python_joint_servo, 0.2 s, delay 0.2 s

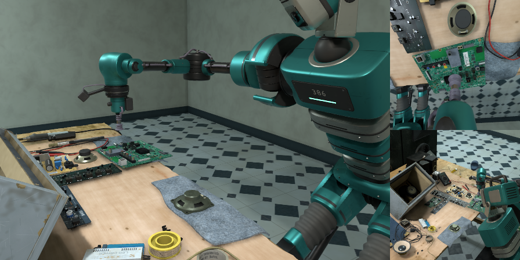R joints 107 84 -67 109 90 -94 18, 434 -450 783, 0 0 -100, 11 -99 0, 40. Torso joints 249. Camera 730 459 1040, -50 -82 -27, -85 52 -1
arm.servo_j([1.867, 1.460, -1.173, 1.902, 1.562, -1.644, 0.322])
arm.gripper.move(0.040)
torso.move(0.249)

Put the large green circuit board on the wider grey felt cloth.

arm.servo_j([1.938, 1.502, -1.082, 1.950, 1.646, -1.789, 0.339])
